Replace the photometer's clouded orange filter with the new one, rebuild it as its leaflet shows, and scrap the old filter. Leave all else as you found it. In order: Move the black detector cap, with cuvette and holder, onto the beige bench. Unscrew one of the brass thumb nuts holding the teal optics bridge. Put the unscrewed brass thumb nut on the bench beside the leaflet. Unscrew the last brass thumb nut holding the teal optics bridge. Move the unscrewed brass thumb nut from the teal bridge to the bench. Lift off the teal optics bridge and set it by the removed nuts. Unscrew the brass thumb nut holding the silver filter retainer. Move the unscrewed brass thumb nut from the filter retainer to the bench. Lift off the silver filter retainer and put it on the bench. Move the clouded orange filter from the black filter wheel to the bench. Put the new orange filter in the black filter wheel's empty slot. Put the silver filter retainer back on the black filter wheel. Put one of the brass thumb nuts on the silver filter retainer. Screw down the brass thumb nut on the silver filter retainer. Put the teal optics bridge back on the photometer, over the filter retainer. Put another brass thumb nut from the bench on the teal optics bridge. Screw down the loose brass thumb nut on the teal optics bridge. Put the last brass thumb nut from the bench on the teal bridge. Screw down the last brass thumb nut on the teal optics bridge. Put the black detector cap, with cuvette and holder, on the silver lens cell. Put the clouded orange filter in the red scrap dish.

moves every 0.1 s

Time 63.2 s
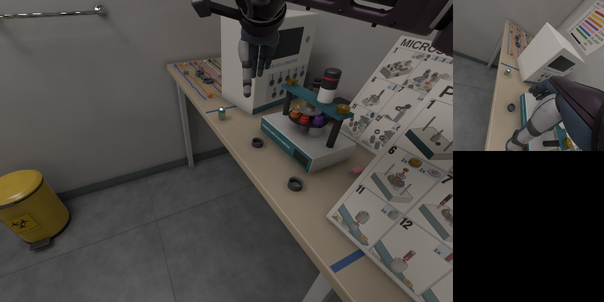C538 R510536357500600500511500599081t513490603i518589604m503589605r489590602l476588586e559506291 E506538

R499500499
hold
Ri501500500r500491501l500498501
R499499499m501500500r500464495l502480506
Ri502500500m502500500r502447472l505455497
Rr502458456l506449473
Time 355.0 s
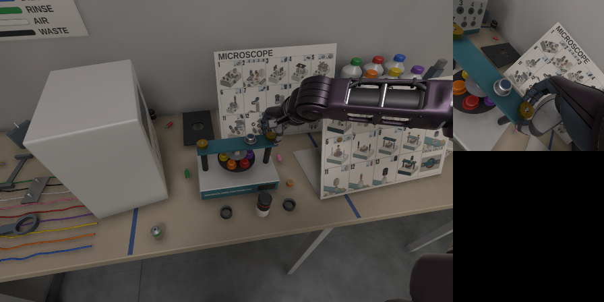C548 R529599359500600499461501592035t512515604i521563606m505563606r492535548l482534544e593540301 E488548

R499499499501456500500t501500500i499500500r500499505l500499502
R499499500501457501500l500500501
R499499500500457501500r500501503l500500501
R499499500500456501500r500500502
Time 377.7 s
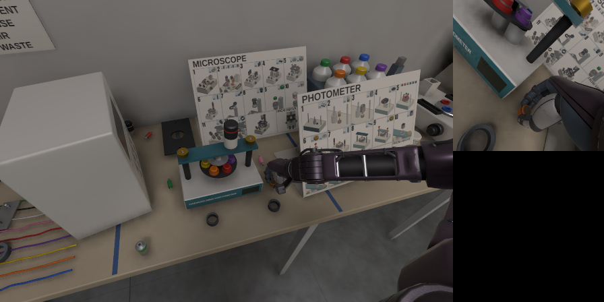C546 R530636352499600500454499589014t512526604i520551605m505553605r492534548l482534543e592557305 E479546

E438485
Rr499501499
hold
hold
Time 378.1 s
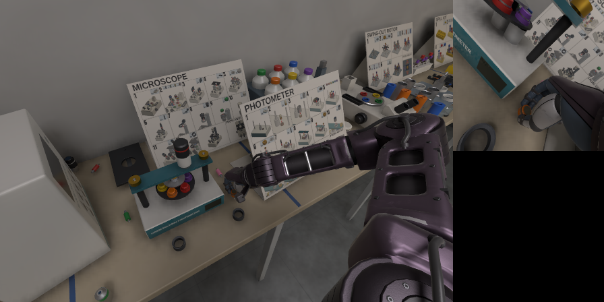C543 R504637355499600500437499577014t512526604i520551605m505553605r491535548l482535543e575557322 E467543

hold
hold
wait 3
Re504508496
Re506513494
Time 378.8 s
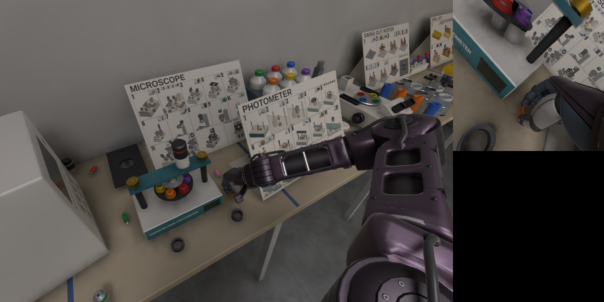C543 R504637355499600500436499577014t512526604i520551605m505553605r491535548l482535543e575559322 E467543

Re505513494
Re505513494
Re505512494
Re505514493
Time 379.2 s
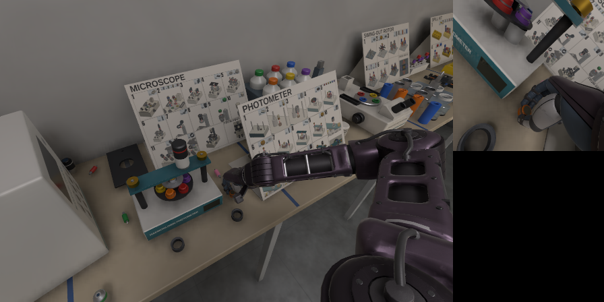C543 R504637355499600500436499577014t512526604i520551605m505553605r491535548l482535543e578564319 E467543

Re503513494
Re503512494
Re503512494
Re503514493
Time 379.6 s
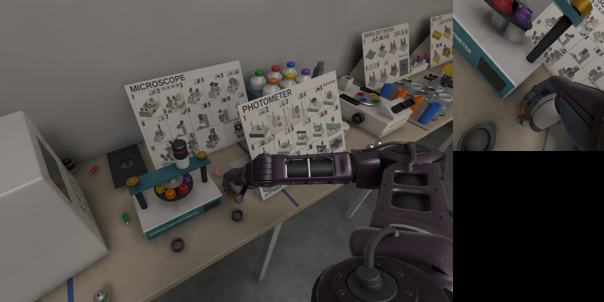C543 R504637355499600500436499577014t512526604i520551605m505553605r491535548l482535543e579570317 E467543

Re503513493
Re502514493
Re502516492
Re500519491
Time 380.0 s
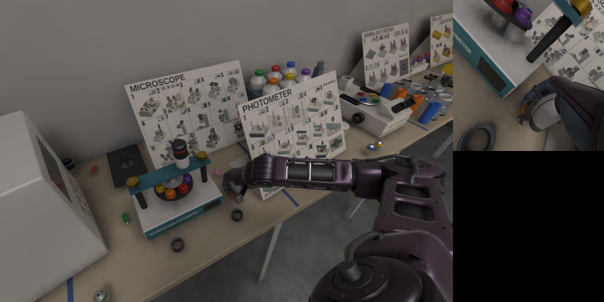C543 R504637355499600500436499577014t512526604i520551605m505553605r491535548l482535543e580576314 E467543

Re500520490
R500498500e499519490
R500486500e501506495
R499473499
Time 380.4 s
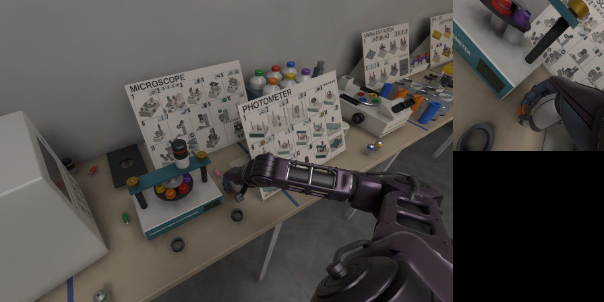C543 R504634356499600500436499577014t512526604i520551605m505553605r491535548l482535543e580582310 E467543

R500461499
R501454498
R503449497t502509498i499496499r500501500
R506448497t503510497i499495499m499496499
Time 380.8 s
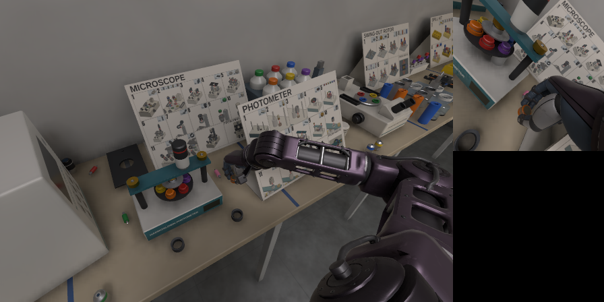C543 R505615355499600501436499577014t512526604i520551605m505553605r491535548l482535543e583573312 E467543

R509449496t502511497m499495499r500501499
R511451494i499494498
R515452493t501511497i499493498m500495498
R518452492500503500500l500501500
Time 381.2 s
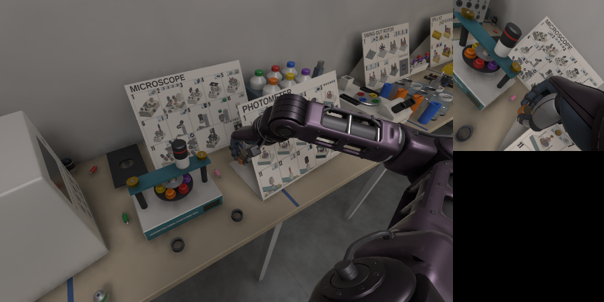C543 R510594353499600501436499577013t513527604i520551605m505553605r491536547l482535543e588559310 E467543

R521454491500510500500
R524456490499518500500
R527459488499526500500e510455477
R529462488499530499500e508444470
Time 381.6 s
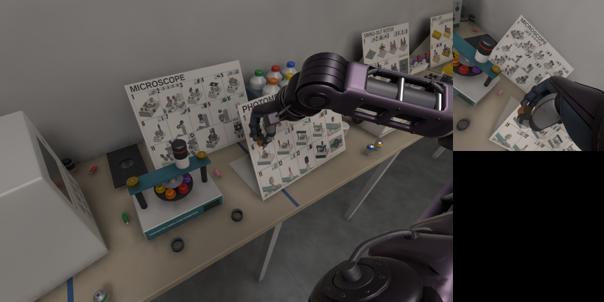C543 R521575349499600501458499591013t513526604i520551605m505553605r491536547l481535543e594541302 E467543

R529466487500531499500e502435462
R529469487500532500500e495433456
R530472487500532500500e488438453
R533474487500532500500t500510497i499495498m500496499e483444451
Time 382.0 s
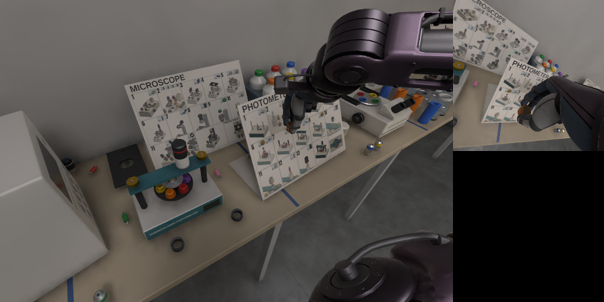C543 R532563344499600501498499600013t513526604i520551605m505553605r491536547l481535543e592513284 E467543

R535476486500532500500t500509498m500497499e485460456
R537478485499530500500t500510497m500496498
R537482486499526499500t501512497i499494498m500495498
R534485487500521499500
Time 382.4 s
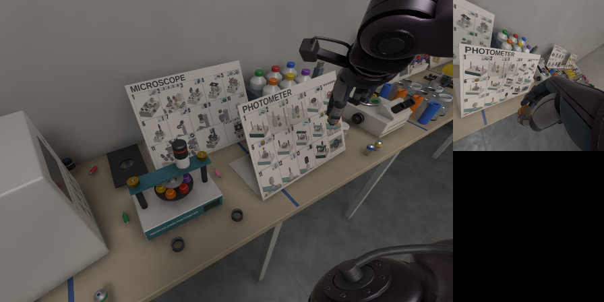C543 R548553338499600501543500590013t512526604i520551605m505553605r491536547l481535543e588501267 E467543

R527489489500515499500
R520493492499510499500
R510497496499505499500
R502499499t500508498i499496499m500497499
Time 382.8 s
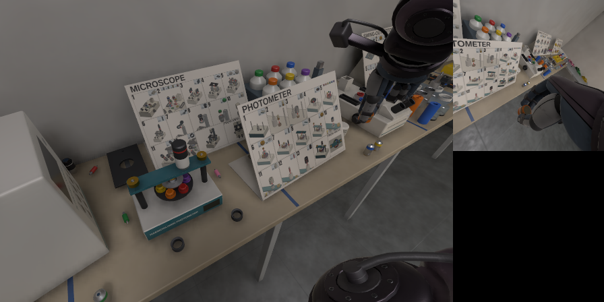C543 R560549333499600501561500580013t512526605i520551605m505553605r491536547l481535543e587501260 E467543

hold
hold
Rt501508498
hold
R498500500
